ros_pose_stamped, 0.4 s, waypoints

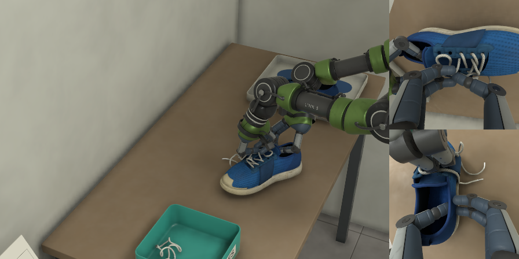R 487 15 55, 37 55 -75, 82 -57 -1, 1, tips 0 -11 128, 12 7 130, -12 8 131. L 517 74 86, -2 -36 -93, 61 73 -30, 0, tips 0 5 130, 12 -5 131, -12 -2 130. Base. Camera 23 1438 1213, 37 -72 -59, -89 -45 -1
right_pose: {position: {x: 0.4866, y: 0.0153, z: 0.0547}, orientation: {x: -0.829, y: -0.434, z: -0.310, w: 0.169}}
right_gripper: {position: 0.0011}
right_thumb: {thumb_x: 0.0000, thumb_y: -0.0108, thumb_z: 0.1279}
right_index: {index_x: 0.0115, index_y: 0.0065, index_z: 0.1299}
right_middle: {middle_x: -0.0115, middle_y: 0.0083, middle_z: 0.1314}
left_pose: {position: {x: 0.5175, y: 0.0737, z: 0.0861}, orientation: {x: 0.318, y: 0.930, z: -0.177, w: 0.050}}
left_gripper: {position: 0.0000}
left_thumb: {thumb_x: 0.0000, thumb_y: 0.0051, thumb_z: 0.1298}
left_index: {index_x: 0.0115, index_y: -0.0054, index_z: 0.1311}
left_middle: {middle_x: -0.0115, middle_y: -0.0021, middle_z: 0.1299}
base: {forward: 0.0000, left: 0.0000, turn_left: 0.000}

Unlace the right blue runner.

right_pose: {position: {x: 0.4827, y: 0.0139, z: 0.0479}, orientation: {x: -0.824, y: -0.439, z: -0.318, w: 0.167}}
right_gripper: {position: 0.0000}
right_thumb: {thumb_x: 0.0000, thumb_y: 0.0041, thumb_z: 0.1176}
right_index: {index_x: 0.0115, index_y: -0.0047, index_z: 0.1236}
right_middle: {middle_x: -0.0115, middle_y: -0.0063, middle_z: 0.1222}
left_pose: {position: {x: 0.5129, y: 0.0830, z: 0.0948}, orientation: {x: 0.318, y: 0.930, z: -0.177, w: 0.050}}
left_thumb: {thumb_x: 0.0000, thumb_y: -0.0039, thumb_z: 0.1238}
left_index: {index_x: 0.0115, index_y: 0.0026, index_z: 0.1271}
left_middle: {middle_x: -0.0115, middle_y: 0.0026, middle_z: 0.1269}
base: {forward: 0.0001, left: -0.0001, turn_left: 0.000}
